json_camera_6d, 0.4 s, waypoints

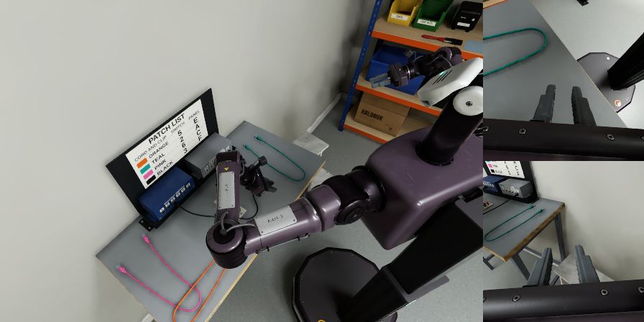R 593 -351 1207, -89 23 39, 8 -76 64, 30. L 119 100 1058, 70 30 65, 26 74 -63, 22. Base. Camera 965, -6 -64 -76
{"right": {"position": [0.593, -0.351, 1.207], "rotation": [-0.445, -0.605, -0.660, 0.083, -0.762, 0.642], "gripper": 0.030}, "left": {"position": [0.119, 0.100, 1.058], "rotation": [0.666, -0.607, -0.434, 0.262, 0.735, -0.625], "gripper": 0.022}, "base": [0.000, 0.000, 0.000]}

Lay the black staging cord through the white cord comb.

{"right": {"position": [0.593, -0.350, 1.207], "rotation": [-0.446, -0.604, -0.660, 0.083, -0.763, 0.642], "gripper": 0.030}, "left": {"position": [0.012, 0.183, 0.994], "rotation": [0.616, -0.758, -0.215, 0.560, 0.613, -0.557], "gripper": 0.022}, "base": [0.000, 0.000, 0.000]}
